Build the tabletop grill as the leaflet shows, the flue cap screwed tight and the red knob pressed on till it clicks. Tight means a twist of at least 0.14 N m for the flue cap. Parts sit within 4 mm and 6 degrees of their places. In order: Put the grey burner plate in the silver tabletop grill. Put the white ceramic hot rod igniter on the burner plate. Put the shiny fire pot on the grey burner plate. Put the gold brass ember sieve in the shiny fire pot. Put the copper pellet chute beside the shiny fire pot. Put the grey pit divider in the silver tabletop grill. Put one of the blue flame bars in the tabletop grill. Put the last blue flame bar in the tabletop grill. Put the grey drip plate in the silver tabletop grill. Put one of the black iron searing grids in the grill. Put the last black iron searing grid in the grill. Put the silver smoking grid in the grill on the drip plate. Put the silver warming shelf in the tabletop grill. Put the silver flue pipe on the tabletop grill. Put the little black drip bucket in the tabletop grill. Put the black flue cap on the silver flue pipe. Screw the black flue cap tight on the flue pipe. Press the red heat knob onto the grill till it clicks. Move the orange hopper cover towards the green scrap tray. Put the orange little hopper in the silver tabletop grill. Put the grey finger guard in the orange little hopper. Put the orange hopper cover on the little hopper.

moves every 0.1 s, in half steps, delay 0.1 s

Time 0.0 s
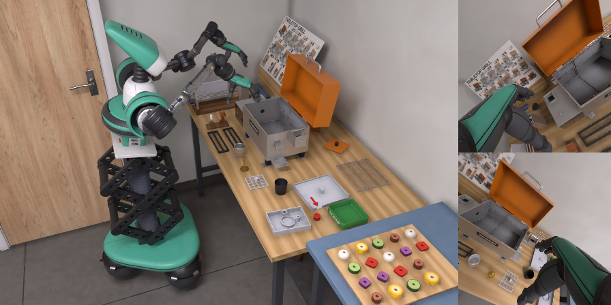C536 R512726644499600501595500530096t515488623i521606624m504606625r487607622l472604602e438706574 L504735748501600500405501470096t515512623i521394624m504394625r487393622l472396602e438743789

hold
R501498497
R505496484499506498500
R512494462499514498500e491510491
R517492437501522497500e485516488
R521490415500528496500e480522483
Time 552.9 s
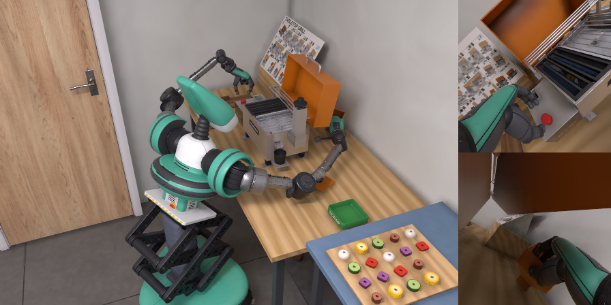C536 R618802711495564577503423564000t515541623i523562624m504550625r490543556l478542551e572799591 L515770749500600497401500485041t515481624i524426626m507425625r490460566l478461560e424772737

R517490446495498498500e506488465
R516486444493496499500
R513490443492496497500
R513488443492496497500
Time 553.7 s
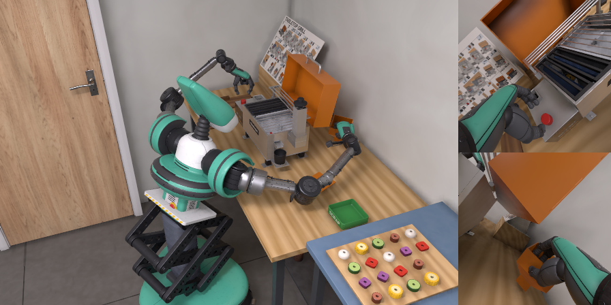C536 R624799689494572569498431573000t515541623i523562624m504550625r490543556l478542551e574794579 L515770749500600497401500485041t515481624i524426626m507425625r490460566l478461560e424772737

R508488437486494499500
R504488439485494497500e501474472
R503490442485494497500e499476473
R501490445487494498500e498480474
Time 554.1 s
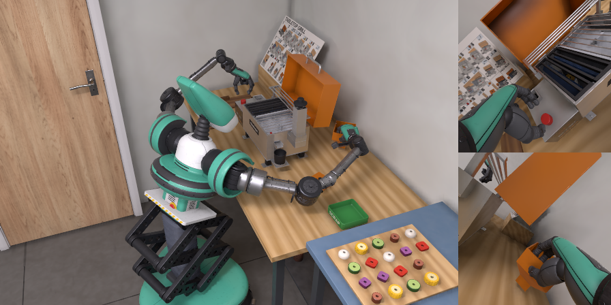C536 R626798676492580560494440580000t515541623i523562624m504550625r490543556l478542551e574789572 L515770749500600497401500485041t515481624i524426626m507425625r490460566l478461560e424772737

R500494448490494498500
R496494450490494498500
R496496450490496498500
R495498453490496498500t494513494i499494498
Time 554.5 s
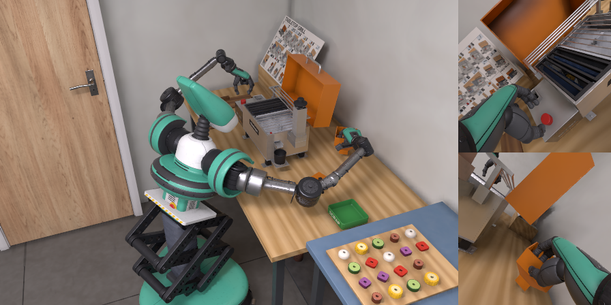C536 R626797664491585552490447584000t515541623i523562623m504550625r490543556l478542551e573786567 L515770749500600497401500485041t515481624i524426626m507425625r490460566l478461560e424772737

R494498454491496500500
R494498454491496500500
R493498456492496497500
R495498464492496497500
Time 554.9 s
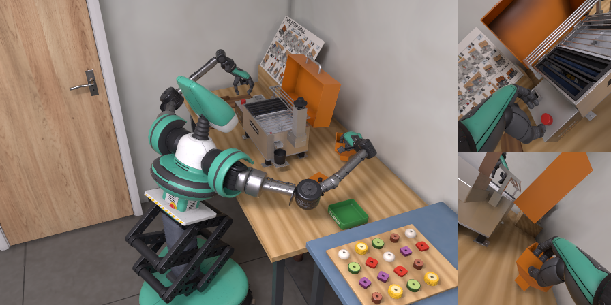C536 R625797654490588546488453587000t515541623i522561623m504550625r490543556l478542551e572784562 L515770749500600497401500485041t515481624i524426626m507425625r490460566l478461560e424772737

R496498475
R497496486
R499498494
hold
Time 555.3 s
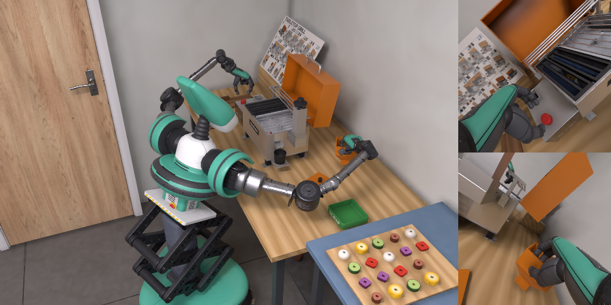C536 R625798649490590542486457589000t515541623i522561623m504550625r490543556l478542551e571783559 L515770749500600497401500485041t515481624i524426626m507425625r490460566l478461560e424772737

hold
hold
hold
hold
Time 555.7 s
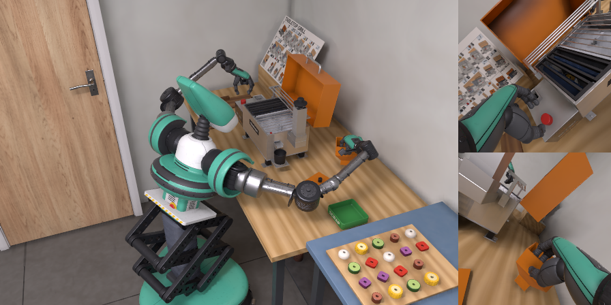C536 R625798649490590542486457589000t515541623i522561623m504550625r490543556l478542551e571783559 L515770749500600497401500485041t515481624i524426626m507425625r490460566l478461560e424772737

R501504497507500501500
R501514493513500500500
R503518492513500500500m501486491
R501514493510500502500
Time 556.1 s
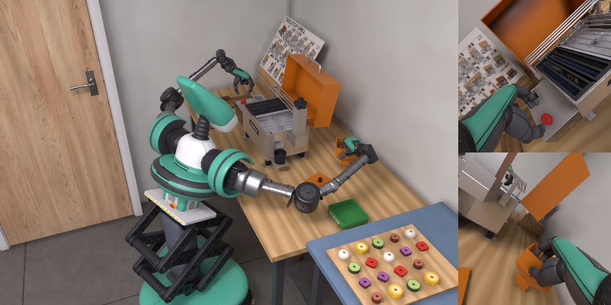C536 R625800648490588547486452586000t515541623i522561623m504550625r490543556l478542551e570784558 L515770749500600497401500485041t515481624i524426626m507425625r490460566l478461560e424772737

R501512497
R499510498
R498504501m499487492
hold
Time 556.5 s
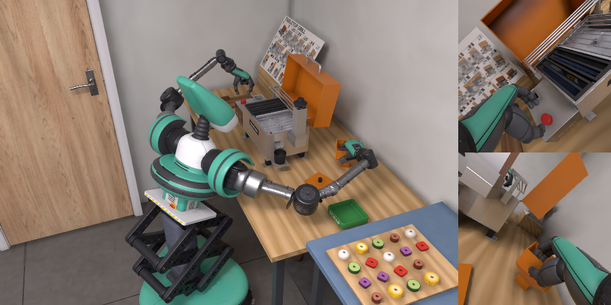C536 R625802647489586550486449585000t515541623i522560623m506551626r490543556l478542551e569786556 L515770749500600497401500485041t515481624i524426626m507425625r490460566l478461560e424772737

hold
Rt494514494i500497499m497491495
hold
Rm497489493
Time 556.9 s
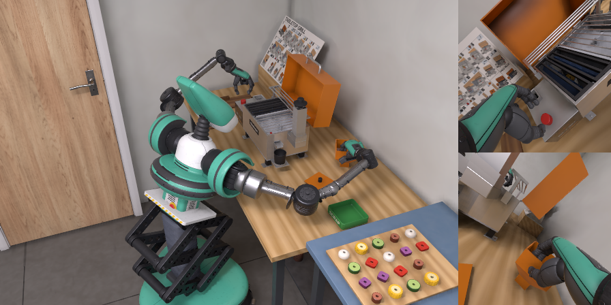C536 R625802648489586550486449585000t515541623i523560623m508551626r490543556l478542551e569786556 L515770749500600497401500485041t515481624i524426626m507425625r490460566l478461560e424772737

hold
hold
R500502500t496510496i499497499m497491495
Rt499503499i500499500m499497499
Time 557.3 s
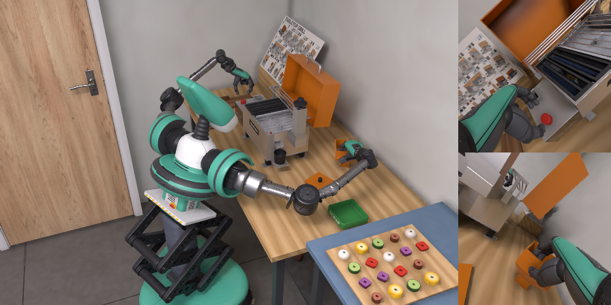C536 R625802648489586550486449585000t515541623i523560623m509551626r490543556l478542551e569786556 L515770749500600497401500485041t515481624i524426626m507425625r490460566l478461560e424772737

Rt500499500i500501500m500501500
Rt500498500i500501500m501501500
Rt499498500i500502500m501502499
Rt499498500i500502500m500502499
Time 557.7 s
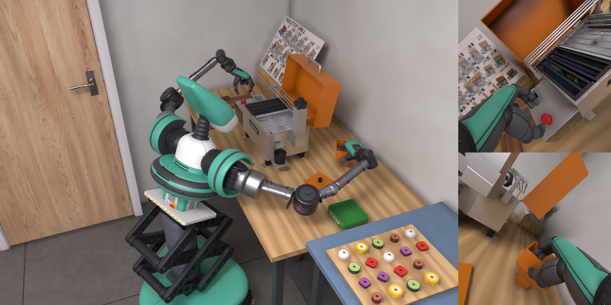C536 R625803648489586550486449585004t516539623i524562623m509553626r490543556l478542551e569786556 L515770749500600497401500485041t515481624i524426626m507425625r490460566l478461560e424772737

Rt499494500i500506500m500507499r500499501l500499501
Rt499485501i500513502m499518499r500500503l500500503
Rt500481501i501519502m500525499r500499504l500499504
Rt500480501i501521502m499522500r500498507l501498506
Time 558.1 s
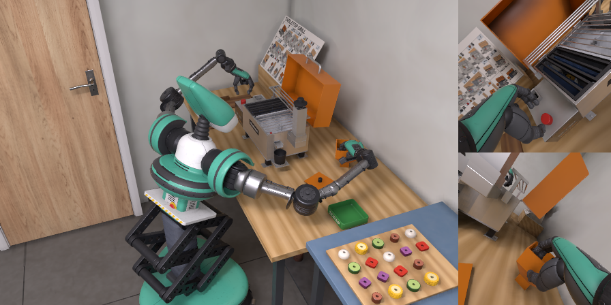C536 R625803648489586550486449585032t515526624i524575625m509570625r490542559l478542553e569786556 L515770749500600497401500485041t515481624i524426626m507425625r490460566l478461560e424772737

Rt500481500i500520500m498518500
Rt500481500i499519499m498516500r500499504l500499502
Rt500481500i499516498m499517500r500500502l500500502
Rt501484500i499510499m499517500r500500502
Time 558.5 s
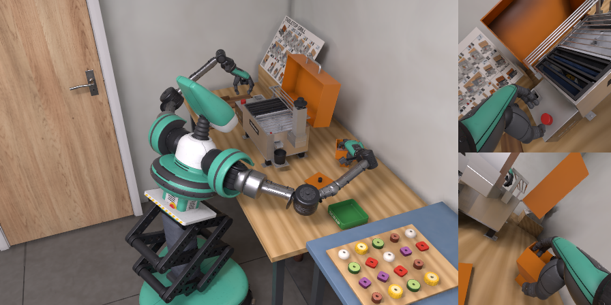C536 R625803648489586550486449585080t515502624i524601625m507593625r490540564l478540558e569786556 L515770749500600497401500485041t515481624i524426626m507425625r490460566l478461560e424772737

Rt500486498i500505499m500514500
Rt500491499l501499501
hold
Rm500501500
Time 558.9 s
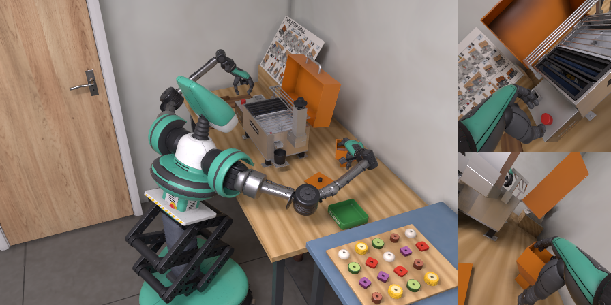C536 R625803648489586550486449585096t515488623i524606624m507606625r490540566l479539560e569786556 L515770749500600497401500485041t515481624i524426626m507425625r490460566l478461560e424772737

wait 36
R500498500
R499488498
R499476498
R497460499
R498450501
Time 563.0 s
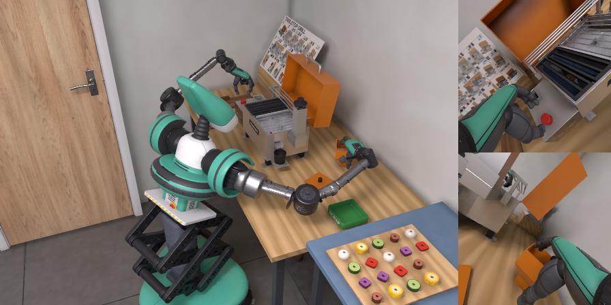C536 R625800647489586550486449585096t515487623i524606624m507607625r490540566l479539560e570785557 L515770749500600497401500485041t515481624i524426626m507425625r490460566l478461560e424772737

R499450503
R501456506496502500500e507482512
R503468514484508499500e508476516
R504478520474516498500
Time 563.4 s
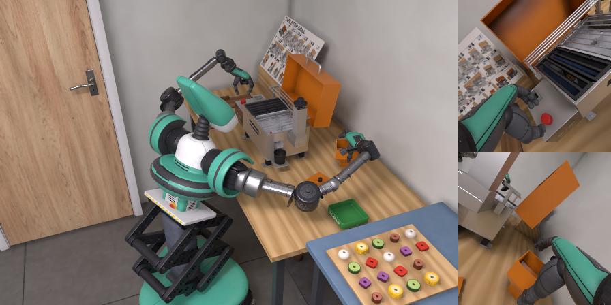C536 R625791648489587549487450586096t515487623i524606624m507607625r490540566l479539560e571783558 L515770749500600497401500485041t515481624i524426626m507425625r490460566l478461560e424772737

R504486525470520498500
R507488526468520499500
R508490528468520499500
R509490529468520499500
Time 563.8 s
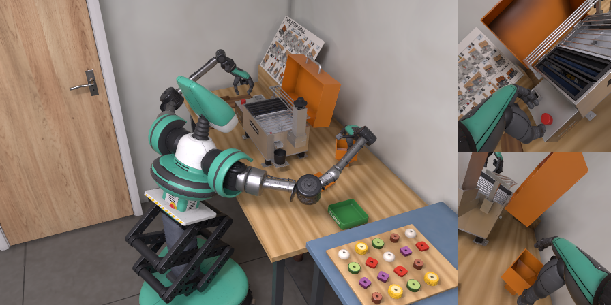C536 R627788653496596528499472596096t515487623i524606624m507607625r490540566l479539560e573777566 L515770749500600497401500485041t515481624i524426626m507425625r490460566l478461560e424772737

R508490528468520499500
R506492529470518498500
R505494522474516498500
R504494516480512497500
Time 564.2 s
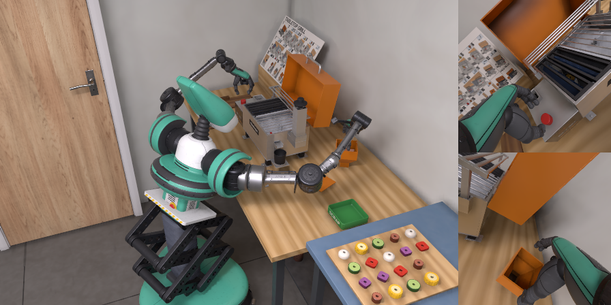C536 R628786657499600509511491599096t515487623i524606624m507607625r490540566l479539560e575773574 L515770749500600497401500485041t515481624i524426626m507425625r490460566l478461560e424772737

R502496508
R501498502497502499500
hold
hold
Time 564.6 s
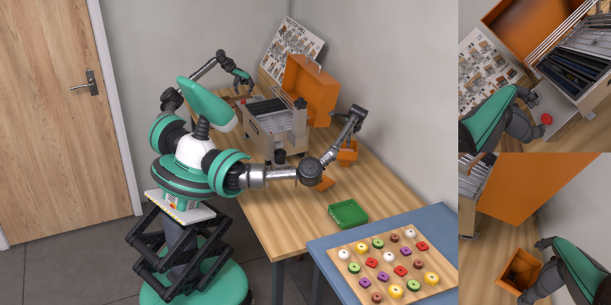C536 R629786659500600500516500599096t515487623i524606624m507607625r490540566l479539560e575770579 L515770749500600497401500485041t515481624i524426626m507425625r490460566l478461560e424772737

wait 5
R498500501
hold
R500500500
hold
hold
hold
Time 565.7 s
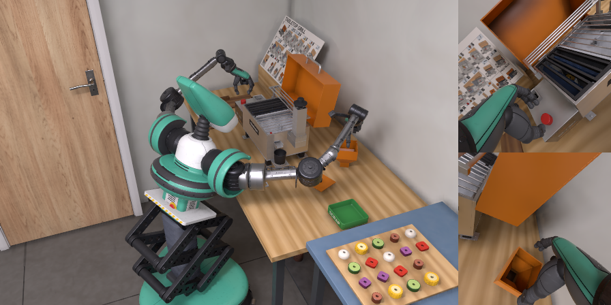C536 R629786659500600500516500599096t515487623i524606624m507607625r490540566l479539560e575770579 L515770749500600497401500485041t515481624i524426626m507425625r490460566l478461560e424772737

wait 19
R500520500500502500500
R502542499500504500500
R502548499
R502538499
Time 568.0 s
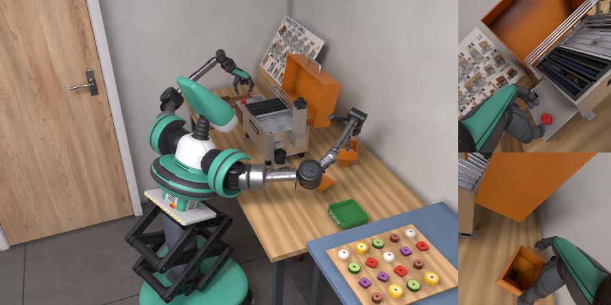C536 R629792659500600500518500598096t515487623i524606624m507607625r490540566l479539560e575772577 L515770749500600497401500485041t515481624i524426626m507425625r490460566l478461560e424772737

R500532500
R500530500
R500518500
hold
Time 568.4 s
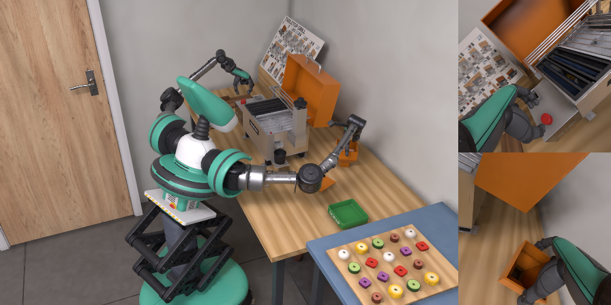C536 R630798659500600500518500598096t515487623i524606624m507607625r490540566l479539560e575776575 L515770749500600497401500485041t515481624i524426626m507425625r490460566l478461560e424772737

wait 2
Rt500510501i500490501m500495500
hold
Rt500509501i500496501m500495500
Rt500502501i500500501m500495500
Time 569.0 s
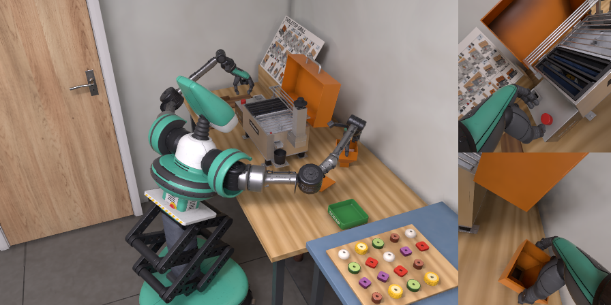C536 R629799659500600500518500598094t515493623i524600624m507603625r490540566l479539560e575776575 L515770749500600497401500485041t515481624i524426626m507425625r490460566l478461560e424772737

Rm500495500
Rt501519502i499487502m500493501r500500499l500500499
R500492500t502537500i499480502m500487501r500500497l500500498
R499478498t502550496i498474502m499480500l501500497
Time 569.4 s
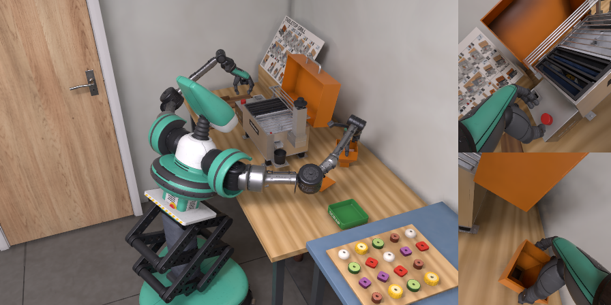C536 R629799660500600500518500598093t515493624i524601625m507600625r490540566l479539559e575776575 L515770749500600497401500485041t515481624i524426626m507425625r490460566l478461560e424772737

R497472499t502547496i498474502m499479499r500500497e502480504
R497480499m499478499r500500497l501501497e501484502
R500490500r500500497e499496503
R500496500r500500497l500500498
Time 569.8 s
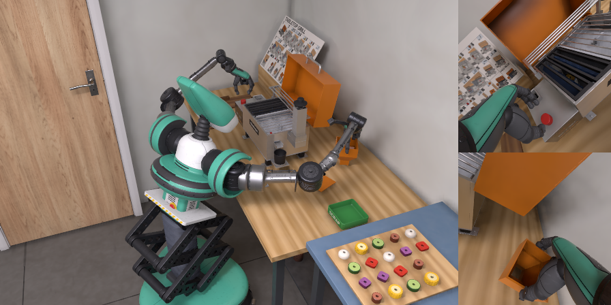C536 R629795659500600500518500598089t515497624i524601625m506601625r490540562l479539556e575774576 L515770749500600497401500485041t515481624i524426626m507425625r490460566l478461560e424772737

Rt502545496i499473502r500500497l500500498
hold
R497490499499500498500 L497494499
R497476499r499501498l500501498e497494508 L496480497e508494498
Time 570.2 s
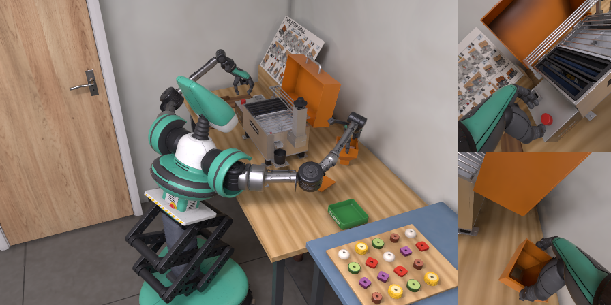C536 R630795659500600500518500598089t515497624i524601625m506601625r491540559l479540553e575774576 L515770749500600497401500485041t515481624i524426626m507425625r490460566l478461560e424772737

R496460497e493486513 L495464496e511484492
R496448497502500499500e488472515 L495450496502500499500e511470487
R497442495e487460518 L495444496e512460485
R498440496r500502499l500501499e486456521 L498442496e514456484
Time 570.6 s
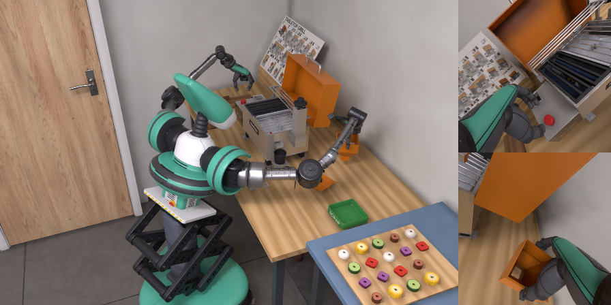C536 R629786659501600501518499598089t514497624i524601625m506601625r490541557l479541552e573768579 L514762748501600498401500485041t515481624i524426626m507425625r490460566l478461560e426766735

R500450500e485456519 L500452500e510458485
R499460503e487458514 L501462502e504460486
R500464500e488460511 L500466500e500464487
R499462498e488460511 L499464498e502464487
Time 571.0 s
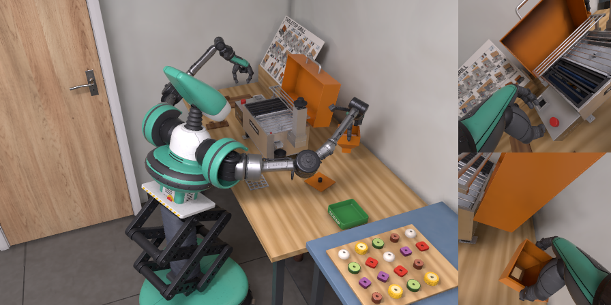C536 R629777659501600500518499598089t514497624i524601625m506601625r490542556l478542551e571761582 L514753748500600498401500485041t515481624i524426626m507425625r490460566l478461560e428759733

R497462499e486460512 L497464499e501464486
R500460500e484454513 L500462500e501460486
R500460500e485452515 L500462500e503460485
R500460500e484452517 L500460500e506460486
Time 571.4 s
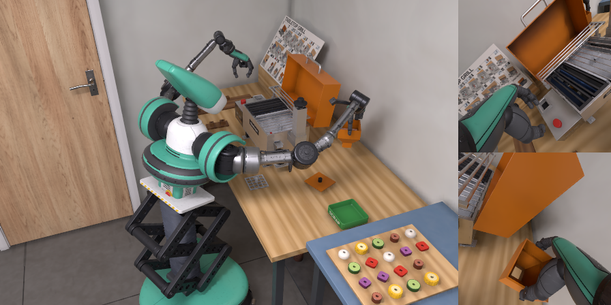C536 R629768659501600500518499598089t514497624i524601625m506601625r490542556l478542551e568750585 L514744748501600498401500485041t515481624i524426626m507425625r490460566l478461560e429749729

R498460501e484452517 L500460500e506460486
R499460503e482448518 L501462502e506460486
R501462502e483446520 L501464502e506460486
R501468502498500501500e483448520 L501468502e506464486
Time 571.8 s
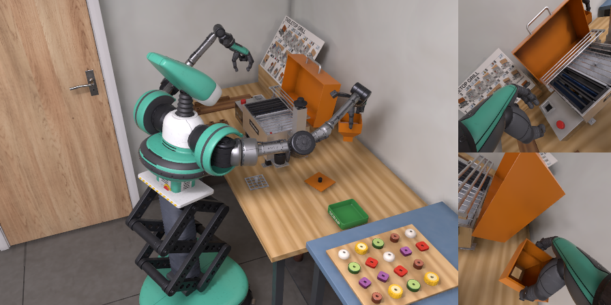C536 R629760659501600500518499598089t514497624i524601625m506601625r490542556l478542551e564739589 L514736748500600498401500485041t515481624i524426626m507425625r490460566l478461560e430740726

R500480500e484460517 L501480502498500501500e507476487
R500494500e490484515 L501496502e509494491
R501500502
hold
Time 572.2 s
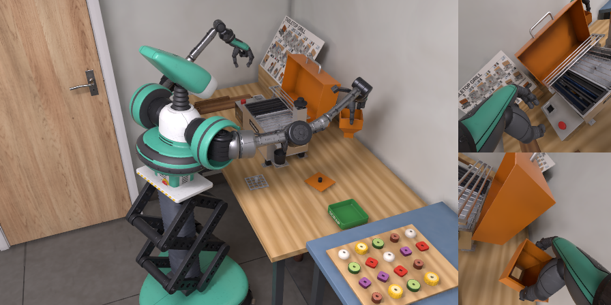C536 R629757659500600500518500598089t514497624i524601625m506601625r490542556l478542551e562735592 L514733749500600496401499485041t515481624i524426626m507425625r490460566l478461560e431738724

hold
hold
hold
hold
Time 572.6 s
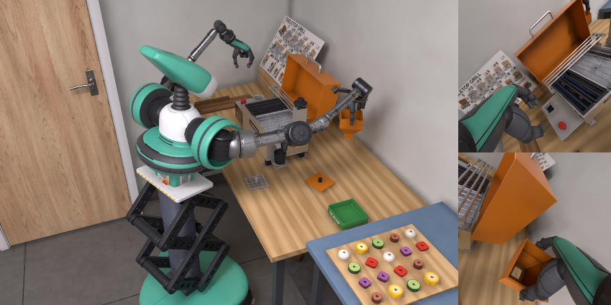C536 R630758660501600499518501598089t514497624i524601625m506601625r490542556l478542551e562735592 L515733749500600497401499485041t515481624i524426626m507425625r490460566l478461560e431738724

Re503490489
hold
Re503486485
R497494499t504545496i498473502r500501500
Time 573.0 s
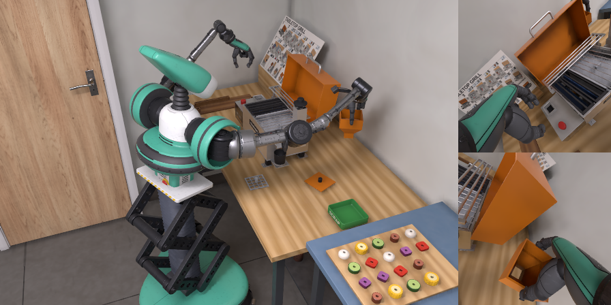C536 R630758659501600499518501598089t514497624i524601625m506601625r490542556l478542551e562734591 L515733749500600497401499485041t515481624i524426626m507425625r490460566l478461560e431738724

hold
hold
hold
R487490489500502500500 L497480499
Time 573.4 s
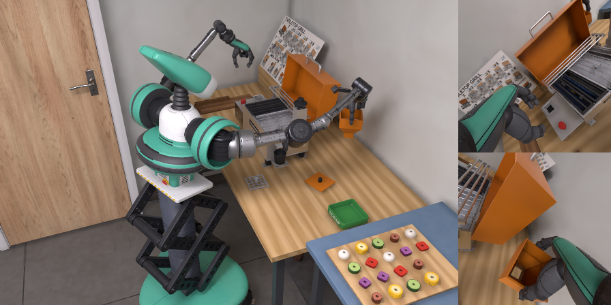C536 R630757659501600499518500598089t516497624i524601624m506601625r490543556l478542551e562732589 L515733749500600497401499485041t515481624i524426626m507425625r490460566l478461560e431738724

R473484474500504500500e509522439 L492460497
R453484450500506500500e508534403 L480446492
R436488434500506500500t501544496e502534384 L466444486
R424492425501508502500e490532374 L448452482503496501500
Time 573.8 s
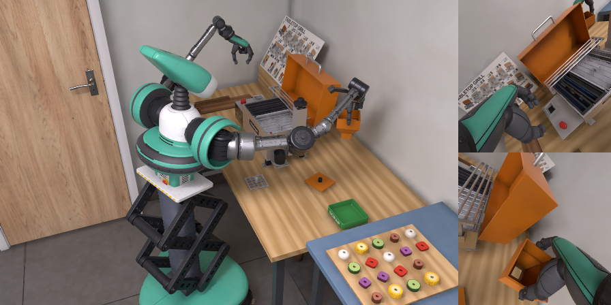C536 R625756655501600499520500598089t516497624i524601624m506601625r490543556l478542551e564737578 L513727748500600497401499485041t515481624i524426626m507425625r490460566l478461560e432734724

R418494421501510502500 L432464479503492501500e451494510
R414496419501510502500 L418480478500490500500e425498512
R414496419498508501500 L406490475500490500500e401498509
R414496419498508501500 L399496472500490500500e395500503
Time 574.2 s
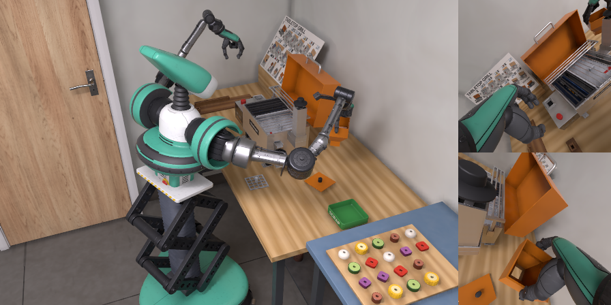C536 R606756636501600500527499596089t515497624i524601624m506601625r490543556l478542551e558740545 L498719744500600498402500479041t515481624i524426626m507425625r490460566l478461560e417733726

R414494419501508502500 L397498468500492500500
R414498419501510502500 L400500469498492501500
R414496419499510503500 L400498469499490503500
R414498419499508503500 L398498470499490503500
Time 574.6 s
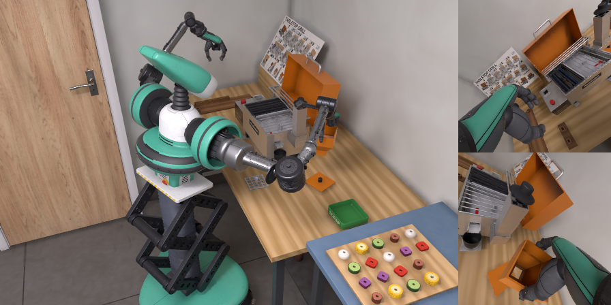C536 R591755621502600500533499594089t515497624i524601624m506601625r490543556l478542551e547730526 L480719738501600499404501474041t515481624i524426626m507425625r490460566l478461560e401734725

R416498418501508502500e377422425 L397498471500490500500
R416498418501510502500 L397500471500492500500
R416496418501510502500 L398498470500492500500
R430498431499508503500 L400498469501490502500e359430387
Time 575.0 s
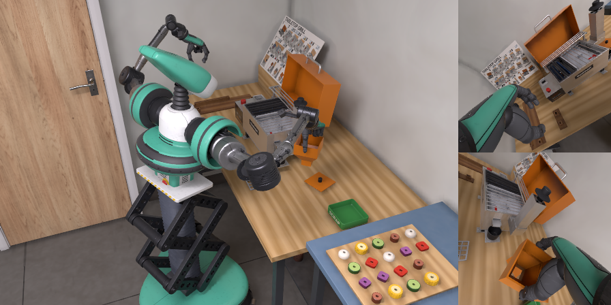C536 R574755605501600500539499592089t515497624i524601624m506601625r490543556l478542551e522713509 L459719732501600500406501467041t515481624i524426626m507425625r490460566l478461560e379732717

R448498448499506503500 L400496469501490502500e376430367
R473498469 L416498474499492498500
R491498487500502500500 L439498482499494498500
L467500493
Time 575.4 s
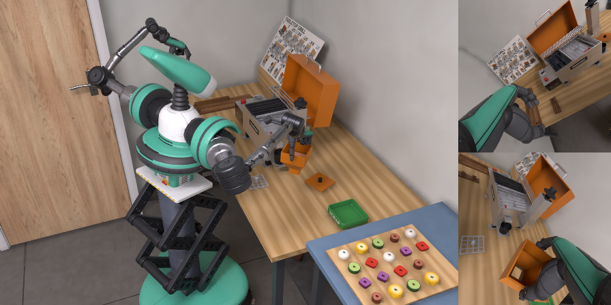C536 R562755593500600500543500590089t515497624i524601624m506601625r490543556l478542551e502712504 L439719726500600501408501461040t515481624i524426626m507425625r490460566l478461560e353720693

L487500500
L496500502498500501500
hold
Rt501544496
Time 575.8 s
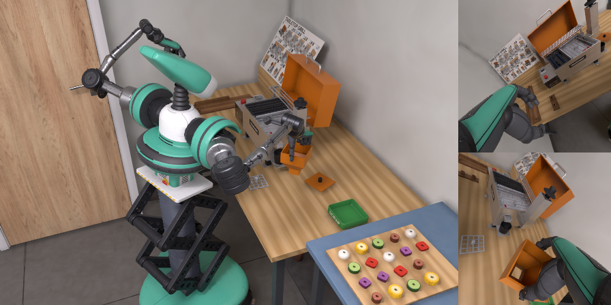C536 R562755593501600500543500590089t515497624i524601624m506601625r490543556l478542551e502712504 L435719725500600501409500460040t515481624i524426626m507425625r490460566l478461560e350719687

B500503501
L500500500 B500511504
B499520508
B498528512
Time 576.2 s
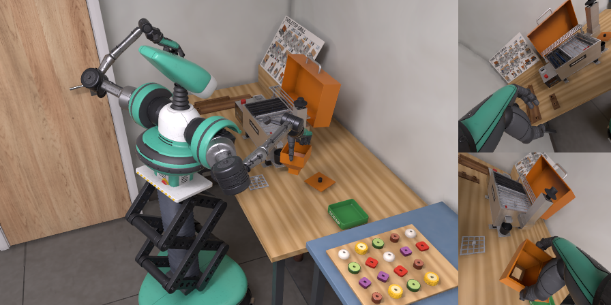C536 R561756595500600501543499590089t514497624i524601624m506601625r490543556l478542551e501712505 L433718726500600501409500459040t515481624i524426626m507425625r490460566l478461560e349719688

B498536515
B498543518
B498549521
B497553523
